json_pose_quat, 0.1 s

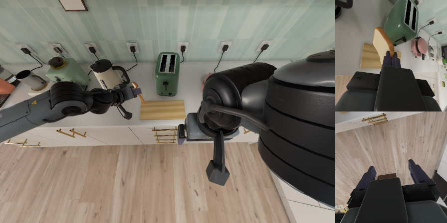R 307 -92 363, 0 0 -100, 0 -100 0, 94. L 581 140 242, 68 -40 -62, -7 -88 48, 6. Camera 225 -1 686, 48 -1 -88, -2 -100 0
{"right": {"position": [0.307, -0.092, 0.363], "rotation": [0.000, 1.000, 0.000, 0.000], "gripper": 0.094}, "left": {"position": [0.581, 0.140, 0.242], "rotation": [0.243, 0.898, 0.057, 0.363], "gripper": 0.006}}

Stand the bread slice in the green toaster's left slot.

{"left": {"position": [0.618, 0.127, 0.278], "rotation": [0.186, 0.910, 0.028, 0.370], "gripper": 0.008}}
